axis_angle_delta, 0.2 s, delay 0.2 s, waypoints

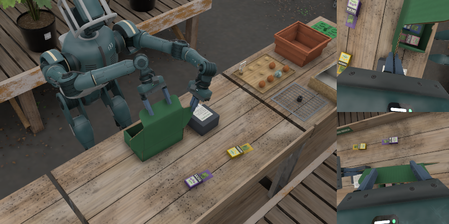R 591 -7 287, 56 2 -83, 4 -100 0, 90. L 614 166 184, 1 -38 -93, -100 -1 0, 2. Base. Camera 1431 -716 1382, -52 47 -72, 65 76 2

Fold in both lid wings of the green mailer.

right position: 0.8 -3.4 3.4; rotation: -0.11 0.08 0.99 15.5; gripper: 8.0
left position: 0.0 0.0 0.1; rotation: 0.25 0.69 -0.68 0.3; gripper: 0.0
base: 0.0 0.0 0.0
